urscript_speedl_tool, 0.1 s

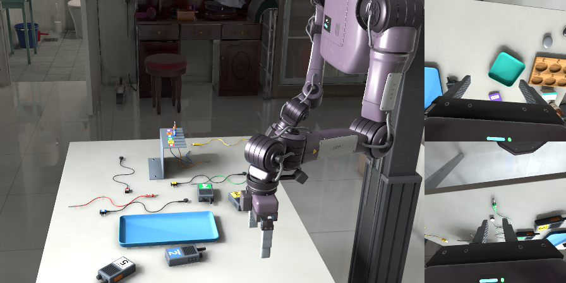R 199 805 1711, -50 87 -6, 11 0 -99, 32. L 122 680 1035, 0 100 0, 14 0 -99, 110. Base. Camera 871, 1 40 92, 100 -2 0

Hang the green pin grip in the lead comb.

speedl(in_tool([0.043, -0.005, 0.073, -0.04, 0.00, -0.08]), a=5) # right
rq_move(182) # right
speedl(in_tool([0.000, 0.000, 0.000, 0.00, 0.00, 0.00]), a=5) # left
rq_move(0) # left
set_base([0.000, 0.000, 0.00])
